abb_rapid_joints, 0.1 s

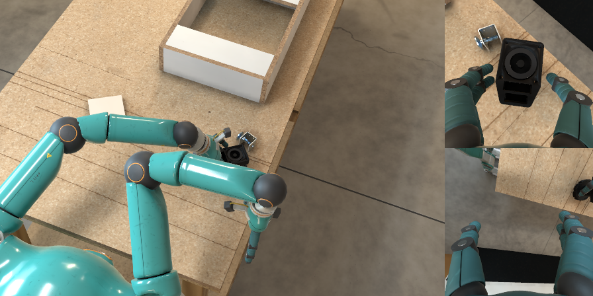R joints 151 1 89 115 53 108 72, 332 -351 224, 9 11 -99, 95 30 12, 126, tips 0 -75 146, 12 74 147, -12 74 147. L joints 132 20 -97 63 -77 46 -64, 607 -203 69, 41 -43 -80, -73 -68 -1, 89, tips 0 56 146, 12 -50 147, -12 -50 147. Torso joints 428. Camera -392 -455 1569, 56 15 -81, 35 -93 7
T_ROB_R: MoveAbsJ [150.8,0.8,88.5,114.8,53.3,108.2,72.0], vmax, fine, tool0;
T_ROB_R: g_MoveTo 126.1;
T_ROB_R: Set_thumb [0.0,-74.9,145.6];
T_ROB_R: Set_index [11.5,73.7,146.7];
T_ROB_R: Set_middle [-11.5,73.6,146.7];
T_ROB_L: MoveAbsJ [131.8,20.0,-97.3,63.5,-76.7,45.9,-63.7], vmax, fine, tool0;
T_ROB_L: g_MoveTo 89.3;
T_ROB_L: Set_thumb [0.0,56.2,146.0];
T_ROB_L: Set_index [11.5,-50.2,146.9];
T_ROB_L: Set_middle [-11.5,-50.2,146.9];
Set_torso [427.5];

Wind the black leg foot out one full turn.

T_ROB_R: Set_index [11.5,73.6,146.8];
T_ROB_L: MoveAbsJ [129.9,17.2,-97.4,59.5,-77.1,45.2,-65.2], vmax, fine, tool0;
T_ROB_L: g_MoveTo 73.7;
T_ROB_L: Set_thumb [0.0,49.2,146.0];
T_ROB_L: Set_index [11.5,-39.2,146.9];
T_ROB_L: Set_middle [-11.5,-39.2,146.9];
